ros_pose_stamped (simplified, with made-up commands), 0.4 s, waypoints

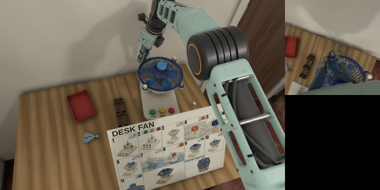R 766 72 176, 20 16 -97, 63 -78 0, 16. Base. Camera 124 242 807, 56 -16 -81, -21 -98 4
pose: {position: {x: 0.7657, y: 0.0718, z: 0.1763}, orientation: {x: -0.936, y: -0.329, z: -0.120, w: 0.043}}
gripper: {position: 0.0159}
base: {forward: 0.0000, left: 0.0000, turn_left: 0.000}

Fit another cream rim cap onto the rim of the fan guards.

pose: {position: {x: 0.7656, y: 0.0717, z: 0.1780}, orientation: {x: -0.936, y: -0.328, z: -0.123, w: 0.045}}
gripper: {position: 0.0361}
base: {forward: 0.0000, left: -0.0005, turn_left: -0.001}
